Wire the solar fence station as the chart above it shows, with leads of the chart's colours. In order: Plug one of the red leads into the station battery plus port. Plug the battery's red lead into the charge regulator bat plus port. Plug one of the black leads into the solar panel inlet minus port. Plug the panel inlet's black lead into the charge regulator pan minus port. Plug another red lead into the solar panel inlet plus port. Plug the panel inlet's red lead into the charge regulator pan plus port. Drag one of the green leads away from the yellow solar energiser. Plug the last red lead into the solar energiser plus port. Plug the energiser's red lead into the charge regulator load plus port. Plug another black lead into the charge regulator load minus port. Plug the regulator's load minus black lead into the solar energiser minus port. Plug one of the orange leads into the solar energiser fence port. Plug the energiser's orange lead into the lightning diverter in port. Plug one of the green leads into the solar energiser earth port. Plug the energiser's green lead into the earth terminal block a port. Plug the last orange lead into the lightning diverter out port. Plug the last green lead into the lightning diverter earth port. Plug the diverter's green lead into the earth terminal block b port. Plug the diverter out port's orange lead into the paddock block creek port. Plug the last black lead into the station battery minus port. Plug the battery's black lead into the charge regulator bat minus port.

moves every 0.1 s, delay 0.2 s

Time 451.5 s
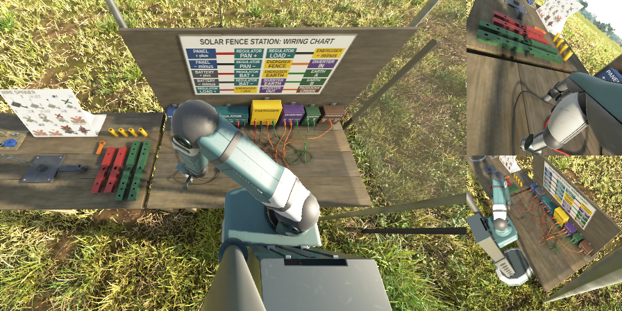C564 R439704318490599489424500565052t517502624i515593625m507544574e485566299 E500564

R508499504
hold
hold
hold
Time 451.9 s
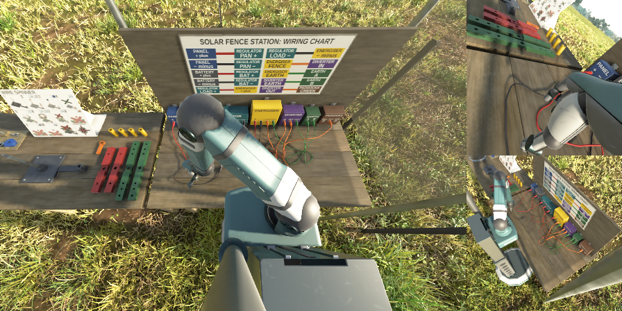C564 R446703321490599490428500569053t515501624i515593625m507544574e487565301 E500564

R501499501503492493500t501506497i500491492
R502497501505482485500t501512489i500487484
R504496502507472478500t500513484i501488484
R507497503507466474500t500510486i502491490
R509498504505462474500t500507492i501497497
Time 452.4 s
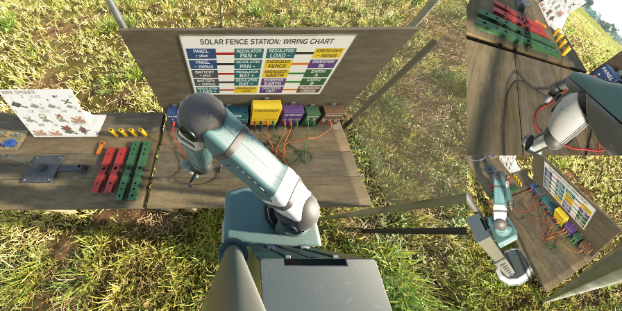C564 R447703321501600493420505560040t516508621i515582617m507544574e488563300 E500564

R511499504503460475500t500503497i500497499
R512499503500459476500i500499500
R513500503498458477500t500503499i500497499m500500499
R513501504495458479500t500502500i500499500m500500501
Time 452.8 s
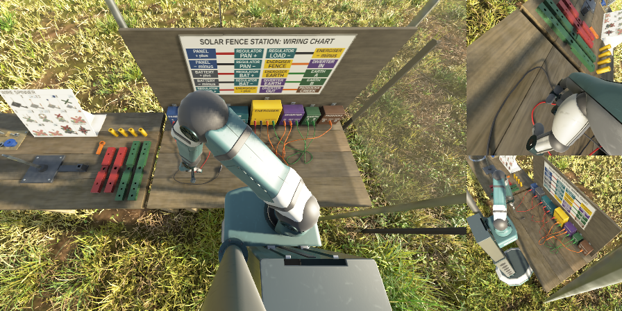C564 R451702324536593511407534514026t516519607i516575608m507544574e489561299 E500564

R514502505493458481500t500502500i500498500m499500500
R515503505490457483500t500499500i500500501m500500501
R515503504487457484500t500501500i500497500m500500499
R516504504484458485500t501500500i500501500m500500501
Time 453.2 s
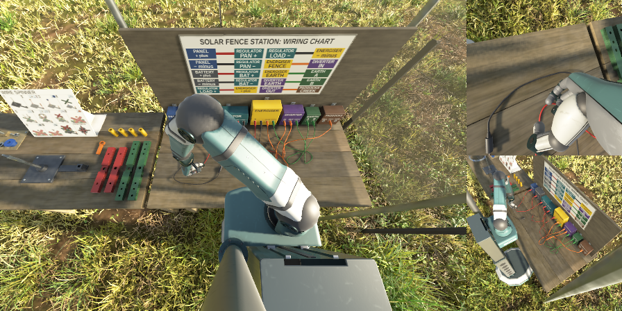C564 R458701326549581533430559460023t516521606i517573607m506544574e487565300 E500564

R516505504481459487500i500501500
R517506505478459490500
R517506505476460492500
R517507505473463494500m500500499
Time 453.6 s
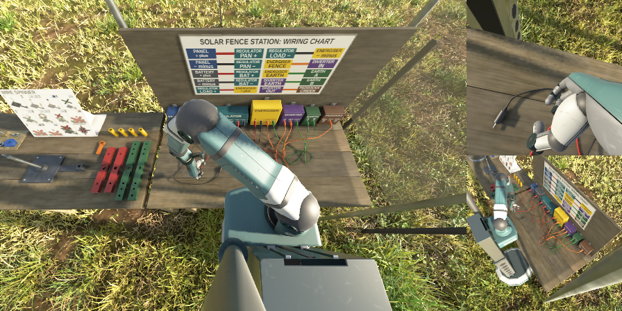C564 R464703328542580543481554418022t517521606i517572608m506544575e484572304 E500564

R516509504471466495500
R514511504473472498500
R511511503477479500500
R506506501487488500500
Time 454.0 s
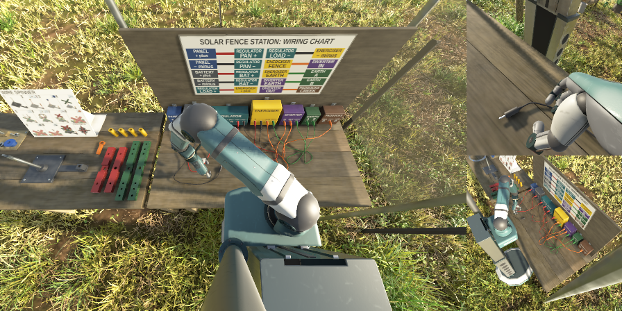C564 R471707330529591529533519408023t517521606i517573608m506544574e483581310 E500564

R502502499495496500500
hold
hold
R508505504500503500500i500501500
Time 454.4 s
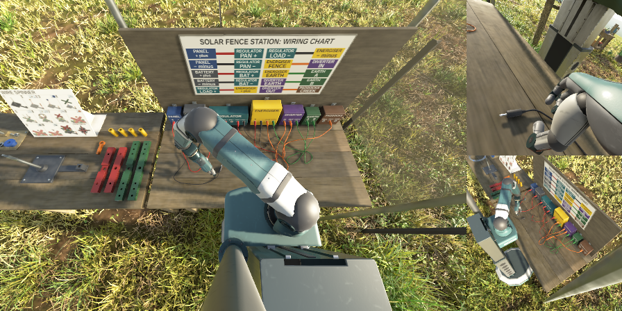C564 R474710330524596514551500414023t517521606i517573608m506544574e483588314 E500564

R518511510500506500500
R525521514500508500500
R525528514500508500500
R516529508500505500500
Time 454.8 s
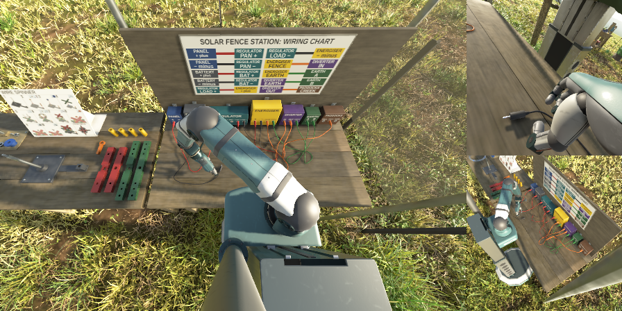C564 R477712332525596513548500412023t517521606i517573608m506544574e485589317 E500564

R507524503
R501517500
R500510499
R500505500
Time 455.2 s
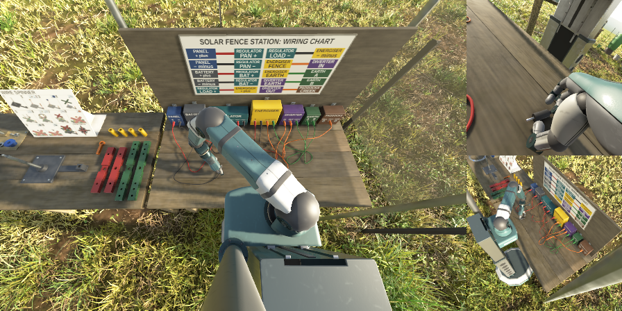C564 R484722336526596511541499409023t517521606i517574608m506544574e487598322 E500564

hold
R500500500
hold
hold
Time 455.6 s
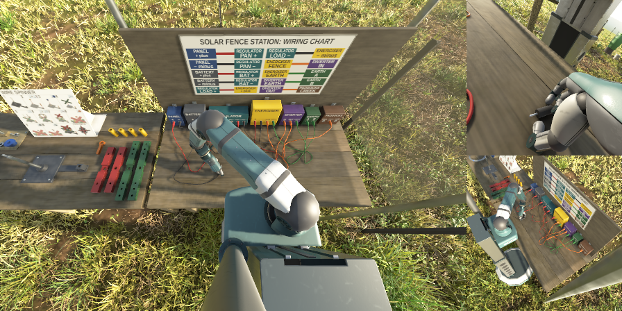C564 R484726336526596511541499409023t517521606i517574608m506544574e487600323 E500564

R500501500
R501502500
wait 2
R500500500t499499500
hold
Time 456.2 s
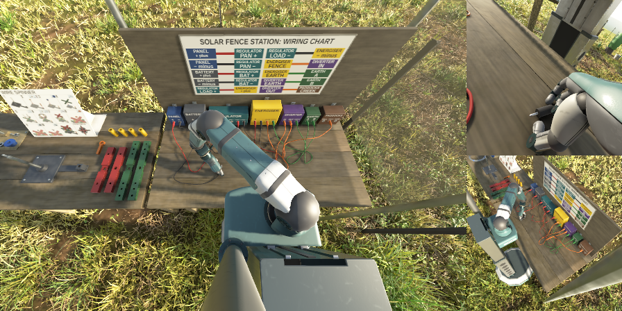C564 R484726336526596511541499409023t517521606i517574608m506544574e487600323 E500564

hold
R500502500
hold
R500502500
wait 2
Rt501511501i501489501
hold
Ri501495500
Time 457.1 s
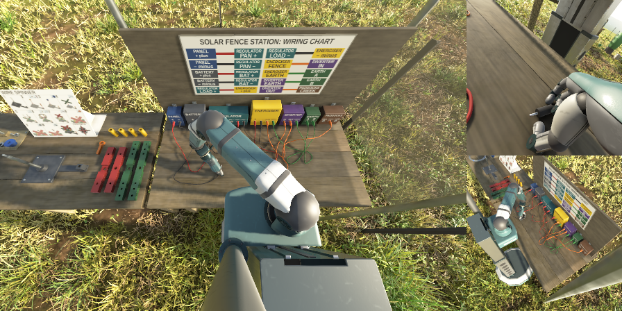C564 R484726336526596511541500409024t517520606i517574607m506544574e487601323 E500564

Rt499500500i500499499
Rt499498499i500497498m500500499
Rt499501498i501493497m500500497
R501502500t499503498i501492497m500500497
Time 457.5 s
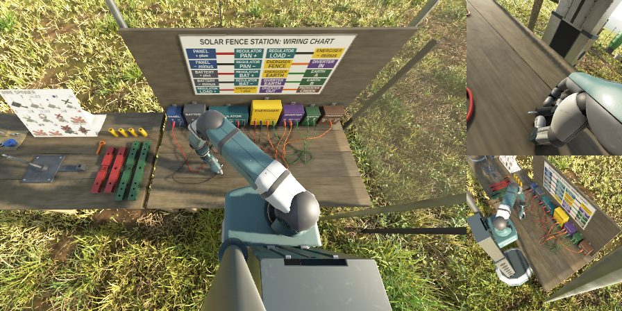C564 R484726336525596511541500409011t518529606i518565608m506544574e487600323 E500564

Rt500505499i501493498m500500497
Rt501505499i501495499m500500497
Rt501505500i501495500m500500497
Rt500503500i500496500m500500497
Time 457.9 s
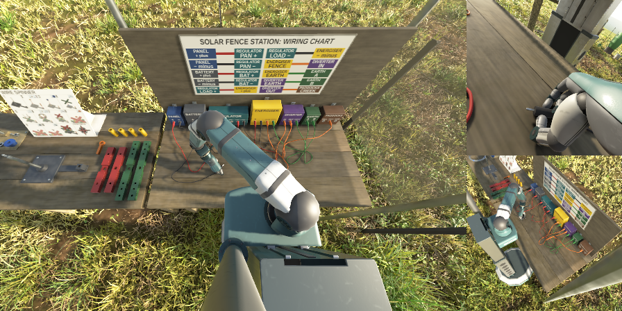C564 R484727336526596511541500409005t517531604i519558605m506543570e487601323 E500564

Rt499501500i500497500m500500497
R500501499502504496500t499500500i500498500m500500497
R501502497504511489500t499499500m500501498
R501502495506516483500t499498500i500499500m500501501
